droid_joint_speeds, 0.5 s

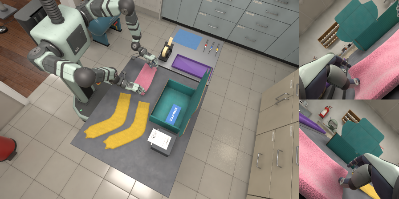R joints 104 12 45 110 41 70 5, 559 -57 25, 54 14 -83, 84 -8 53, 23, tips 13 17 104, 12 67 106, 6 36 61, -8 34 55. L joints 115 3 -11 111 -47 59 -31, 570 173 25, 51 -22 -83, -84 6 -53, 24, tips 13 -16 104, 12 -68 106, 5 -37 62, -8 -34 55. Torso joints 713. Base. Camera 748 -533 929, -11 43 -89, 94 35 5

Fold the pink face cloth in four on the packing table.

[0.00, 0.00, 0.00, 0.00, 0.00, 0.00, 0.00, 0.53, 0.000, -0.013, 0.001, 0.000, 0.000, 0.000, 0.000, 0.000, 0.000, 0.000, 0.000, 0.000, 0.00, 0.00, 0.00, 0.00, 0.01, 0.00, 0.00, 0.55, -0.001, 0.011, -0.001, 0.000, 0.000, 0.000, 0.000, 0.000, 0.002, 0.000, 0.000, 0.000, -0.001, 0.000, 0.000, 0.000]
